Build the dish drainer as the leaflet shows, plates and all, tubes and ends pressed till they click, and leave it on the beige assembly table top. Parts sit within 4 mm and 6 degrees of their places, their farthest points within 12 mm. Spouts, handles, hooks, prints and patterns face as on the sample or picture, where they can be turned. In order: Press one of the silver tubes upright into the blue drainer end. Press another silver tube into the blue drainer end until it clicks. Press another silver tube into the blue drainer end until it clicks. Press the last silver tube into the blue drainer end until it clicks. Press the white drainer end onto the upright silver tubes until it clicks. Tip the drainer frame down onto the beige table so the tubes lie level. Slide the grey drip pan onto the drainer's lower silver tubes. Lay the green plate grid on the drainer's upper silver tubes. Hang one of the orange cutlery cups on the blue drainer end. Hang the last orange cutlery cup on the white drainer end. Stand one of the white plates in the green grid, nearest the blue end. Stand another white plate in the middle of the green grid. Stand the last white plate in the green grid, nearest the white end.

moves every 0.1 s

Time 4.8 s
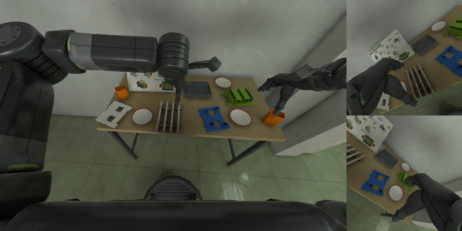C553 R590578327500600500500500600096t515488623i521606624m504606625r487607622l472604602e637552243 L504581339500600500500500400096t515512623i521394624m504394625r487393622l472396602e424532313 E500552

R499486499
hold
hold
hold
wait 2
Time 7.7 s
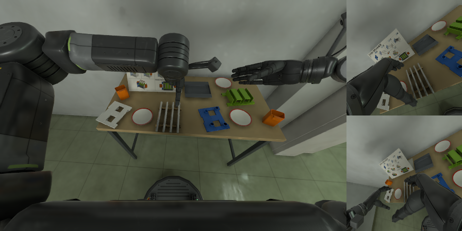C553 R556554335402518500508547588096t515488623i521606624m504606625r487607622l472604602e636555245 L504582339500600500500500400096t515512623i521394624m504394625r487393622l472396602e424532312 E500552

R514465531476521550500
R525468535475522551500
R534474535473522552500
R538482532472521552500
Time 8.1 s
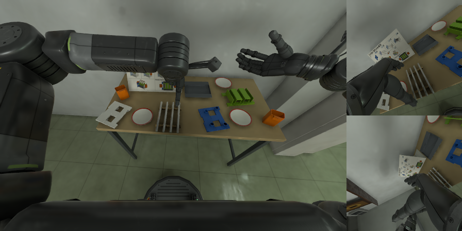C553 R566539350418455534487574566096t515488623i521606624m504606625r487607622l472604602e636555244 L504581339500600500500500400096t515512623i521394624m504394625r487393622l472396602e424532312 E500552

R537490526472518550500
R533496520471515549500
R526501513471511548500
R517506508471508548500
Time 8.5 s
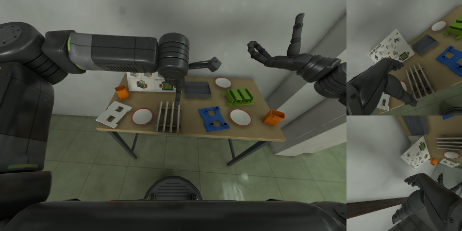C553 R581537359463436567451575545096t515488623i521606624m504606625r487607622l472604602e637554242 L504581339500600500500500400096t515512623i521394624m504394625r487393622l472396602e424532312 E500552

R510511504471506548500
R503515501470505547500
R497520498469504545500
R494523496469504545500
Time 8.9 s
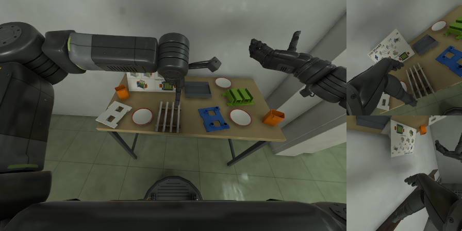C553 R587545362511467594410536524096t515488623i521606624m504606625r487607622l472604602e637553241 L504581339500600500500500400096t515512623i521394624m504394625r487393622l472396602e424532312 E500552

R494525496469505545500
R498527498468508545500e499510504 Le501500501
R502527502466512546500
R507529505466514543500
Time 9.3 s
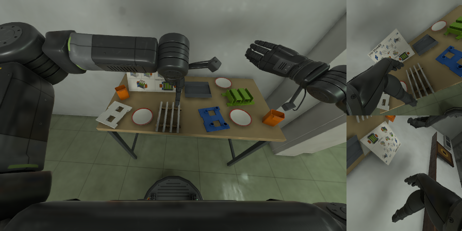C553 R587559362526524593406486530096t515488623i521606624m504606625r487607622l472604602e636557244 L504581339500600500500500400096t515512623i521394624m504394625r487393622l472396602e424532313 E500552

R507526507468515538500
R506526505470514530500
R503523502472512523500e492522522
R502521498475510517500e492518520
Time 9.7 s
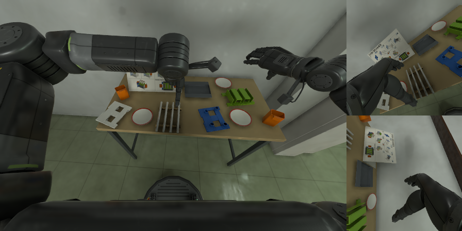C553 R590571363520571568426466558096t515488623i521606624m504606625r487607622l472604602e634566252 L504582339500600500500500400096t515512623i521394624m504394625r487393622l472396602e424532312 E500552

R500519495477508513500e492515519
R499517493478507510500e492512519
R497513492479506509500e492510519
R495511490480504508500e492508518
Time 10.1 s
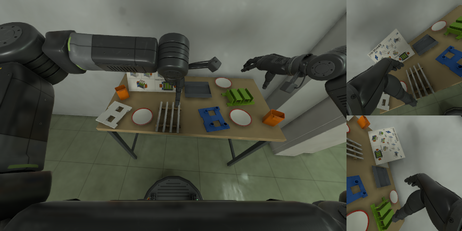C553 R590580359512591540438475575096t515488623i521606624m504606625r487607622l472604602e631571259 L504581339500600500500500400096t515512623i521394624m504394625r487393622l472396602e424532312 E500552

R494509489482503507500e492506516
R493507489483502505500e493505514
R492504489485501504500e493504514
R493503490487501504500e494504512
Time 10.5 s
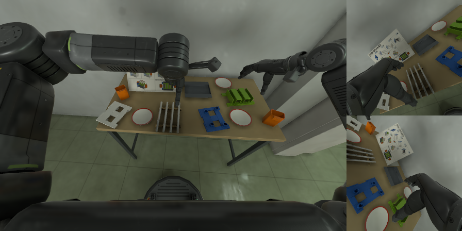C553 R587584354505599516442490581096t515488623i521606624m504606625r487607622l472604602e627574266 L504582339500600500500500400096t515512623i521394624m504394625r487393622l472396602e424532312 E500552

R494501491489500503500e495503510
R495501492491500502500e495502509
R495499493493500502500e496502506
R496499494495500501500
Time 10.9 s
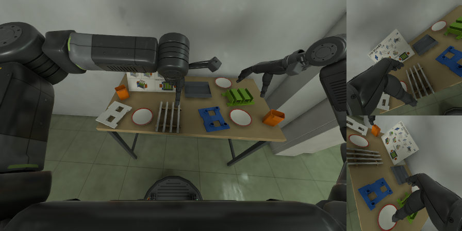C553 R585585351501600503443498582096t515488623i521606624m504606625r487607622l472604602e626575269 L504582339500600500500500400096t515512623i521394624m504394625r487393622l472396602e424532312 E500552

R497499496497500501500
hold
hold
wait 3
R499498498
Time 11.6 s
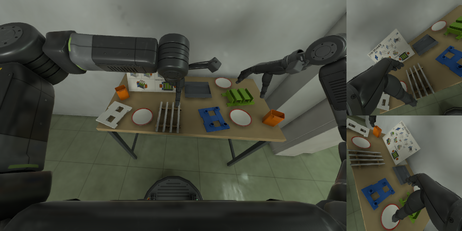C553 R584585350500600500443500582096t515488623i521606624m504606625r487607622l472604602e625575270 L504582339500600500500500400096t515512623i521394624m504394625r487393622l472396602e424532312 E500552

hold
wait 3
Rr500497501
Ri501500500m501500500r500476499l501488505
Ri502500500m502500500r501442481l505457504
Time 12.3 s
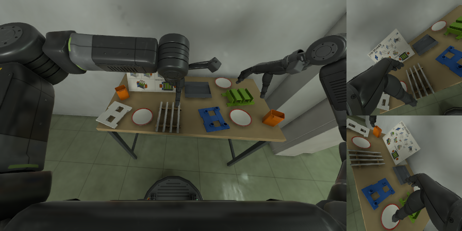C553 R584585350500600500443500582096t515488623i521606624m504606625r487599623l472601604e625575270 L504582339500600500500500400096t515512623i521394624m504394625r487393622l472396602e424532312 E500552

Ri502500500r502441455l507438480
Rr503463451l505451456
Rl503479459
hold
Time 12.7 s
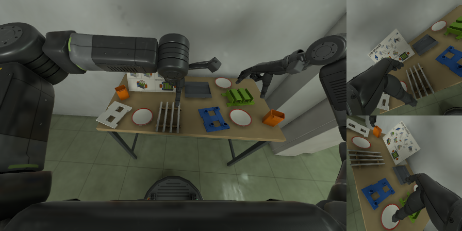C553 R584585350500600500443500582096t515488623i523606624m506606625r490540573l479538568e625575270 L504582339500600500500500400096t515512623i521394624m504394625r487393622l472396602e424532312 E500552

Rr500500497l500501492
R497500499500499500500t500503501i500493501m500496500r500501495l500501495 L496499499
R491503501500498500500t500509501i500488501m500491500 L489499500500502500500
R482509503500496500500t500511501i501486500m500488500 L479500502500504500500
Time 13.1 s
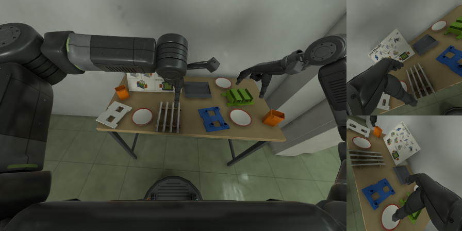C553 R583585350499600500442500581094t515491624i523598625m506602625r490540567l479539560e625575270 L502582340500600500499500400096t515512623i521394624m504394625r487393622l472396602e422532312 E500552

R469515506500492499500t500511500i501488500m500488500 L466500503500507500500
R460520507500490499500t500512500i500488500m500488500 L456501504500508499500
R455522508500488500500t500513500i500487500m500488500 L449501505500510499500e446508475
R454524509500488500500t500514500i500488500m501488500 L446501506500510500500e446508470
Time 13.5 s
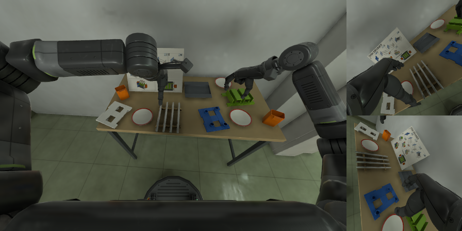C553 R569593353500600500432500573062t515507624i524582625m506586625r490540566l479539559e619581277 L486582341501600500488500401096t515512623i521394624m504394625r487393622l472396602e404535305 E500552

R453526509500488500500t500512500i500488500m501488500 L445500506501511500500e448509465
R453525509501488500500t500510500i500495500m500488500 L447501505500511500500
R453526509501488500500t500509500i500495500m500493500 L446502505500511500500
R453525509500488500500t500504500i500497500m500495500 L446501506500510500500
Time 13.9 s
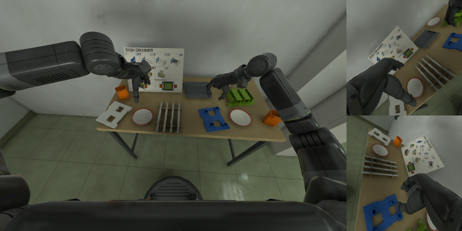C553 R550604357500600500420500560036t515521624i524571625m506572625r490540566l479539559e609587286 L465583344500600500473500404096t515512623i521394624m504394625r487393622l472396602e384540290 E500552

R454524509500488500500t500503500i500497500m500496500 L446501506500510500500
R453525509500487500500t500501500i500499500m500499500 L446501506500510500500
R454525509501488500500t500509498i499495499m500495498r500500498l500500499 L447500505501511500500
R455525509501488501500t500502500i500499500m500499500r499500500l501500500 L448500505501511500500
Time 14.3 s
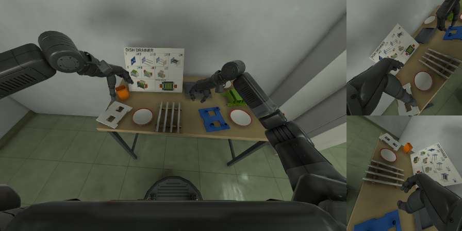C553 R531615362501600499411501545028t515525624i524568625m506569625r490540566l479539559e596592294 L443584347501600500459500409096t515512623i521394624m504394625r487393622l472396602e373545274 E500552

R455525509501488501500t500506499i500497499m500496499r500500499 L450500505500510501500
R455525509500488500500t500498501i500502501m500502501r500500501l500500501 L454501505500509501500e489502478
R455525509500488500500 L461501504500508501500
R455525509501488500500m500502501 L469499503501507500500
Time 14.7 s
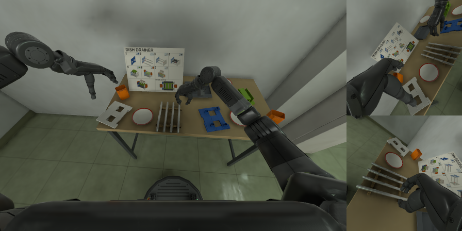C553 R513626366501600499404501529026t515527624i523568626m506568625r490540566l479539560e580594301 L424585349501600500448500415096t515512623i521394624m504394625r487393622l472396602e368546264 E500552

R456524509501488501500i500501500 L478499502500505500500
R460521508501489500500t500499500 L484499501500503500500
R466518507500491500500 L490499500500502501500
R473515505500493500500 L494499500
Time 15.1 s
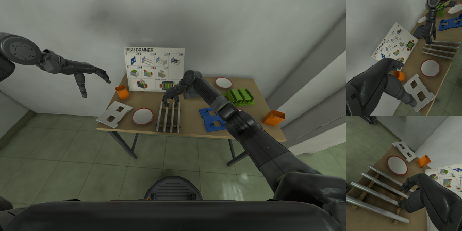C553 R496635369501600499401501514028t515526624i523568626m506568626r490540566l478539560e563592305 L416585350501600500443501418096t515512623i521394624m504394625r487393622l472396602e367547262 E500552

R481510503501495501500
R486507502501496501500 L501499499500501500500
R491504501501497500500
R495502501
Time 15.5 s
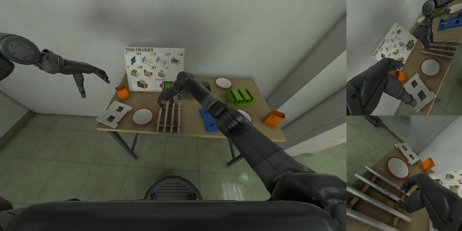C553 R489639371500600500400500508028t515525624i523569626m506568626r490540566l478539560e554590307 L415585350500600500442500418096t515512623i521394624m504394625r487393622l472396602e367547262 E500552

R498500500
hold
hold
hold
hold
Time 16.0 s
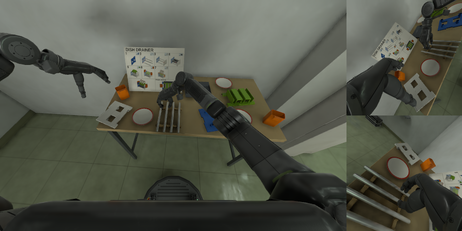C553 R489639371501600500400501507028t515525624i523569626m506568626r490540566l478539560e553589307 L415585350501600500442500418096t515512623i521394624m504394625r487393622l472396602e367547262 E500552

hold
R502499499 L501498499
R503499499 L502497498
hold
hold
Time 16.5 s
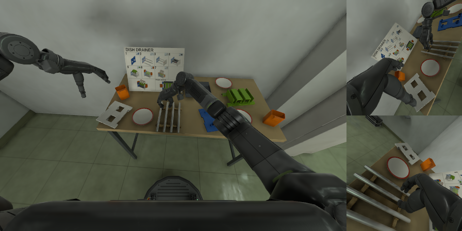C553 R489639371501600500400501507028t515525624i523569626m506568626r490540566l478539560e553590307 L416584350501600500442500418096t515512623i521394624m504394625r487393622l472396602e367547262 E500552

R501499499
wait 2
R501505500
R502514501500501501500
R502520501
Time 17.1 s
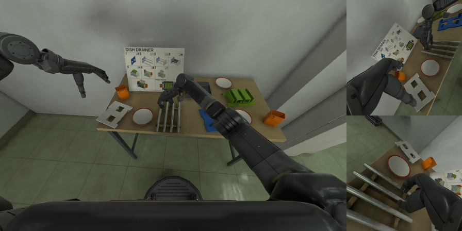C553 R489643372500600500400500508028t515525624i523569626m506568626r490540566l478539560e553590307 L416584350501600500442500418096t515512623i521394624m504394625r487393622l472396602e367547262 E500552

R502521500
R502518500
R502515499e495499500
R501508499e497497501
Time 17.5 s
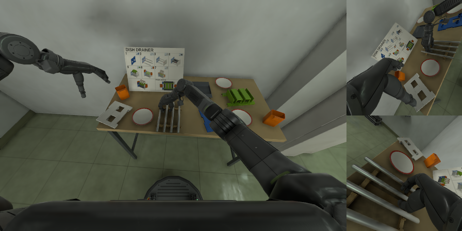C553 R490651372500600500400500508028t515525624i523569626m506568625r490540566l478539560e550591306 L416584350501600500442500418096t515512623i521394624m504394625r487393622l472396602e367547262 E500552

R501503499
hold
hold
hold
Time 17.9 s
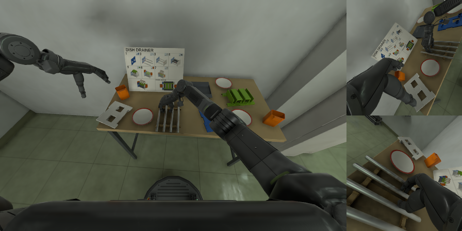C553 R490652372500600500400500508028t515525624i523569626m506568625r490540566l478539560e550591306 L416585350501600500442500418096t515512623i521394624m504394625r487393622l472396602e367547262 E500552

Rt500504500i500495500m500496500
Rt500505500i500494500m500495500
Rt500505500i500494500m500494500
Rt500504500i500494500m500494500
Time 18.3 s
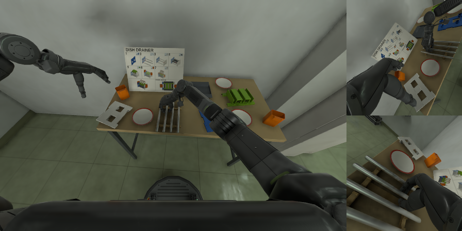C553 R490652372500600500400500508017t515530624i523562626m506562626r490540566l478539560e550591306 L416585350501600500442500418096t515512623i521394624m504394625r487393622l472396602e367547262 E500552

Rt500504500i500494500m500494500
Rt500504500i500494500m500494500
Rt500505500i500493500m500494500
Rt500508498i499496498m500496498r500500499l500500499
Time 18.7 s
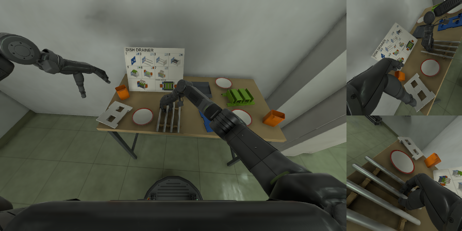C553 R490651372500600500400500508010t515532625i524557627m507557627r490540566l478539560e550591306 L416585350501600500442500418096t515512623i521394624m504394625r487393622l472396602e367547262 E500552

Rt502519493i498492496m499493495r500500497l501500497
Rt503529488i497488494m499489493
R501496499t503528487i498487494m499488493r500500497l501501497
R501489499t503527488i498485494m499486493r500500497l501500498
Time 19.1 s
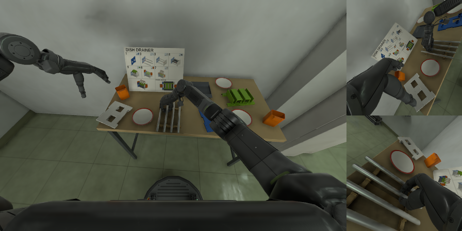C553 R490651372500600500400500508008t515535624i524557625m507557625r490540563l479540556e550591306 L416585350501600500442500418096t515512623i521394624m504394625r487393622l472396602e367547262 E500552

R502480500501501500500r500500497l500500498
R505469500503501499500r500500497l500500498
R512461499506502498500r500500497l500500498
R520455498511504496500
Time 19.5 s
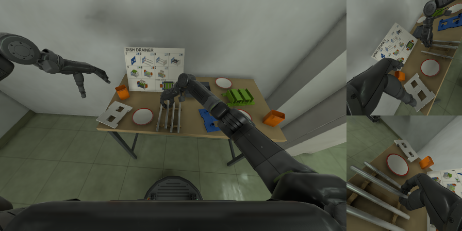C553 R492640372501600504400501510008t515534624i525557625m507557625r490540559l479540554e558591306 L416585350501600500442500418096t515512623i521394624m504394625r487393622l472396602e368547262 E500552

R528454497515506495500r500501498l500501498
R531456497517507494500
R533460498518507494500
R534464499518506494500t504527488r500501499l500501499
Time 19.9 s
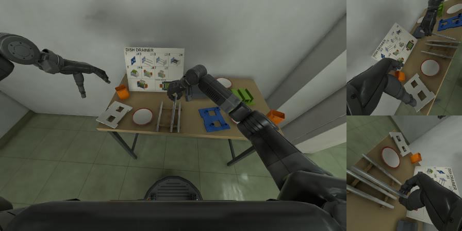C553 R506621373512595530402506521008t515534624i525557625m507557625r490541558l478541552e576591304 L415585350501600500442500418096t515512623i521394624m504394625r487393622l472396602e367547262 E500552

R535469499517506494500
R536473499517506493500
R538476499517506493500r499501499e533494488
R538480499518505493500e532495486
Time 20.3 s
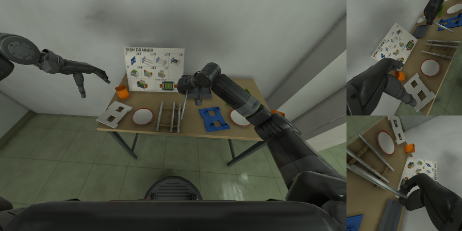C553 R521610373524583550405509531008t515534624i525557625m507557625r490542556l478542551e590589299 L415585350501600500442500418096t515512623i521394624m504394625r487393622l472396602e367547262 E500552

R539483500518505493500
R539488499517505493500
R539490500517505493500
R540494500518505493500
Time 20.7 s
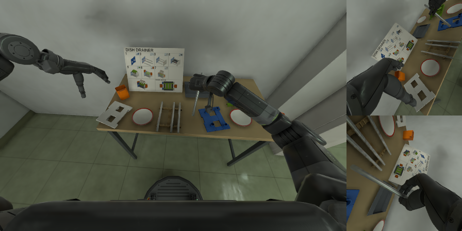C553 R537605374536565567409509540008t515535624i525557625m507557625r490542556l478542551e602588292 L415585350501600500442500418096t515512623i521394624m504394625r487393622l472396602e367547262 E500552

R539496501518505493500
R539499500518505493500
R538500500518505493500
R537503500518504493500
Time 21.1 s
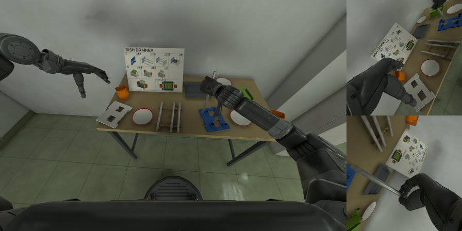C553 R553604375546543578413506548008t516535624i525557625m507557625r490542556l478542551e611591281 L415585350501600500442500418096t515512623i521394624m504394625r487393622l472396602e367547262 E500552

R537505501518504492500
R535507501518504492500
R533508501518505492500
R530509501518504493500
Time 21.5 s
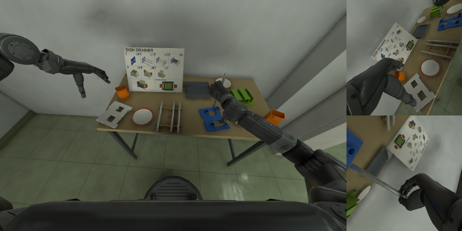C553 R567606376554517582416503554008t516535624i525557625m507557625r490542556l478542551e615596269 L415584350501600500442500418096t515512623i521394624m504394625r487393622l472396602e367547262 E500552

R526509501516503493500
R519507501512503494500
R512505500508502496500
R506502500
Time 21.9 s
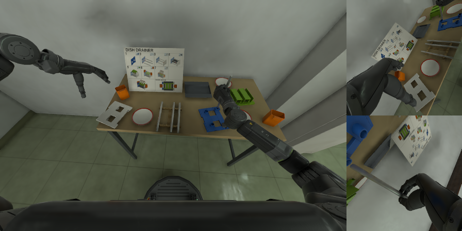C553 R574609377557501582418500557008t516535624i525557625m507557625r490542556l478542551e614603262 L415584350500600500442500418096t515512623i521394624m504394625r487393622l472396602e367547262 E500552

Rt505528488i496485494m498487494r500501499
hold
hold
Rl501498502
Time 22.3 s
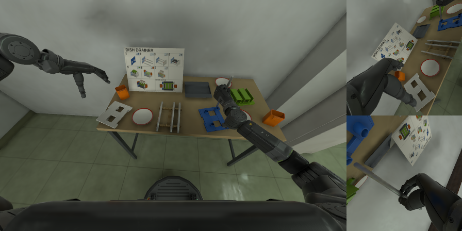C553 R574609377557500582418500557008t516535624i524557626m506557625r490543556l478541551e613603261 L415584350500600500442500418096t515512623i521394624m504394625r487393622l472396602e367547262 E500552

hold
hold
Rl502498502
Rt504527488
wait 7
R500503497499500498500
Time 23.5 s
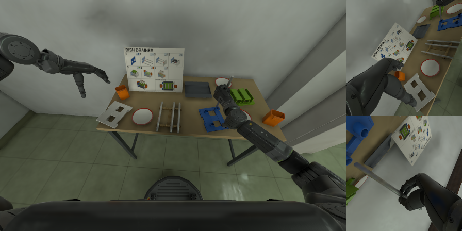C553 R574609377557500582418500557008t516535624i524557626m506557625r490543556l480538554e613603261 L415584350500600500442500418096t515512623i521394624m504394625r487393622l472396602e367547262 E500552

R500507495499501497500
R500508497499501497500
R501505502
R501503505
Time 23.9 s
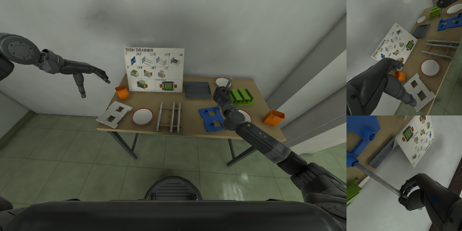C553 R574612377558500582418504558008t516535624i524557626m506557625r490543556l480538554e613604261 L415584350500600500442500418096t515512623i521394624m504394625r487393622l472396602e367547262 E500552

R501503505
R501505502
R501506499e500500500
R501505498
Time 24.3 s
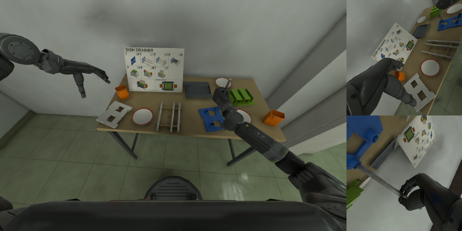C553 R574614377558500582418504558008t516535624i524557626m506557625r490543556l480538554e612605261 L415584350500600500442500418096t515512623i521394624m504394625r487393622l472396602e367547262 E500552

hold
hold
hold
R500503499t501513497i499496499m500497499r500497510l499501505
R500506499t502524491i498488495m499489495r500498508l499501503
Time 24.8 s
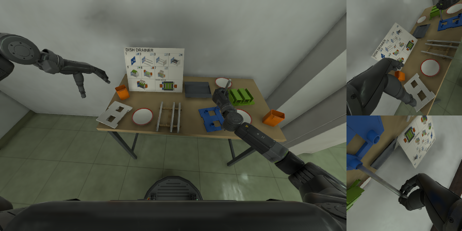C553 R574615377558500582418504558009t516534624i524558626m506558626r490541561l479538557e612605261 L415584350500600500442500418096t515512623i521394624m504394625r487393622l472396602e367547262 E500552

R501508500t504539480i496479490m499481489r500499503l500502500
R501508500t506543475i495476488m498478487r500500497l501501497
R500510499t507543475r500500497
R500512499r500500497l500501498
